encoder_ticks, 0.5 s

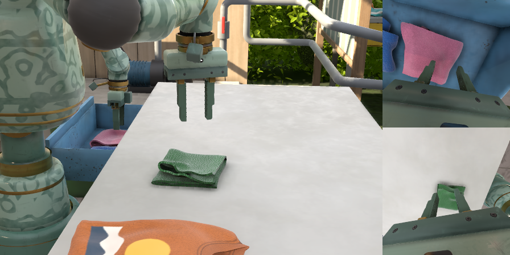R joints 55 64 -66 127 104 -109 5, 353 -275 974, 1 0 -100, -100 0 -1, 39. L joints 45 67 -105 72 105 -32 -9, 258 507 699, -3 -8 -100, 31 95 -8, 52. Torso joints 404. Base. Camera 149 -1185 1269, 20 92 -33, 98 -21 0
2678,2771,1292,3488,3235,805,2102,39,2555,2808,848,2870,3240,1687,1948,52,404,0,0,2048

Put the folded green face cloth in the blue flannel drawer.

2678,2771,1292,3488,3235,805,2101,39,2658,2920,794,3091,3070,1633,2165,52,404,0,0,2048
